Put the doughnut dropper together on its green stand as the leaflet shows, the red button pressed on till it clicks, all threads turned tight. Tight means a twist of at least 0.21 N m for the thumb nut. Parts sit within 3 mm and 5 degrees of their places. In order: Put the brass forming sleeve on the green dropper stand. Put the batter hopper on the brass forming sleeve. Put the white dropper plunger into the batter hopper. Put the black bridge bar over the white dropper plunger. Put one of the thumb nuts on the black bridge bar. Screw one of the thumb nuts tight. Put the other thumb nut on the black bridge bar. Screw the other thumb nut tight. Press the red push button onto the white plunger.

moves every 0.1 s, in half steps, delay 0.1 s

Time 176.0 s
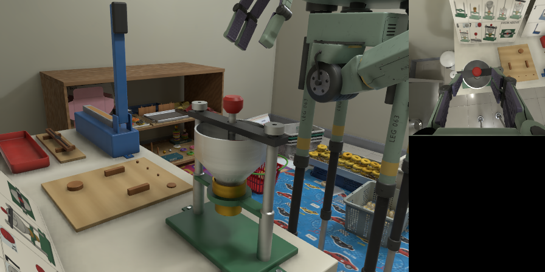C518 R520503382458586472447502585060e623497401

hold
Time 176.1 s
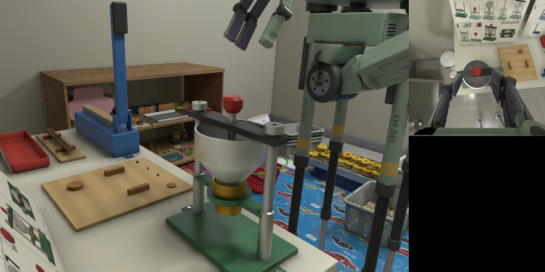C518 R520503382458586472447502585060e623497401

done
